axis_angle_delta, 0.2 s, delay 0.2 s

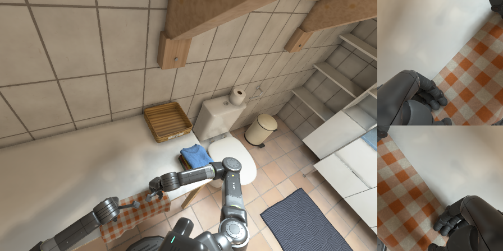R 344 -123 21, -34 -9 -94, 91 23 -35, 20, tips 15 29 125, 21 64 125, 4 64 126, -12 65 121, -28 66 109. L 343 86 21, -34 8 -94, -91 23 35, 19, tips 15 -29 124, 22 -63 126, 4 -64 125, -12 -65 121, -28 -66 109. Base. Camera 109 90 994, 45 -46 -76, -48 -85 23

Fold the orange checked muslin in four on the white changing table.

right position: 2.9 0.2 0.0; rotation: 0.14 -0.99 0.03 1.2; gripper: 2.0; thumb: 0.0 0.0 -0.1; index: 0.0 0.1 0.0; middle: 0.0 0.1 0.0; ring: 0.0 0.0 0.0; little: 0.0 0.0 0.0
left position: 2.8 0.2 -0.1; rotation: -0.08 -1.00 0.00 1.1; gripper: 2.2; thumb: 0.0 0.0 0.0; index: -0.1 -0.3 0.0; middle: 0.0 0.0 0.0; ring: 0.0 0.0 0.0; little: 0.0 0.1 0.0
base: 0.0 0.0 0.0
